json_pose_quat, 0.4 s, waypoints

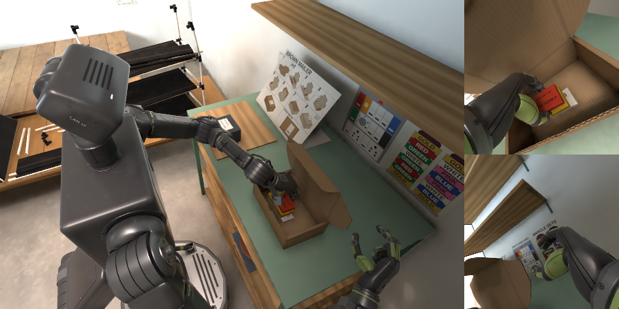R 574 -305 969, 39 92 -2, 77 -31 56, 46, tips 15 16 124, 24 77 125, 6 77 125, -10 40 66, -21 39 59. L 490 -54 829, 2 0 -100, -100 4 -2, 43, tips 15 -18 124, 24 -76 125, 7 -76 125, -10 -43 56, -22 -42 51. Base. Camera 131 -437 1611, 26 62 -74, 92 -40 -1
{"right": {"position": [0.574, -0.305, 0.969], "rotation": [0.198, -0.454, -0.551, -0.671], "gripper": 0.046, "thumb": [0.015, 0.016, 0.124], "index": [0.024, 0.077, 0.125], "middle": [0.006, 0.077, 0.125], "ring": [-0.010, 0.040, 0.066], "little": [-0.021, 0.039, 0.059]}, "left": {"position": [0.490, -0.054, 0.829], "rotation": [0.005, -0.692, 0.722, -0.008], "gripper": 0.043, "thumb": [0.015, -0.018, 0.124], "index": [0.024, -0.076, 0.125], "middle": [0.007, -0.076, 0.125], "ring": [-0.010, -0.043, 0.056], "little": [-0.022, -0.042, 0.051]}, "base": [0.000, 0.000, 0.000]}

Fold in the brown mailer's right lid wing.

{"right": {"position": [0.606, -0.300, 0.934], "rotation": [0.382, -0.607, -0.418, -0.557], "index": [0.024, 0.078, 0.125]}, "left": {"position": [0.488, -0.053, 0.823], "rotation": [0.007, -0.692, 0.722, -0.006], "gripper": 0.028, "thumb": [0.018, -0.045, 0.117], "index": [0.022, -0.060, 0.121], "middle": [0.006, -0.064, 0.121]}}
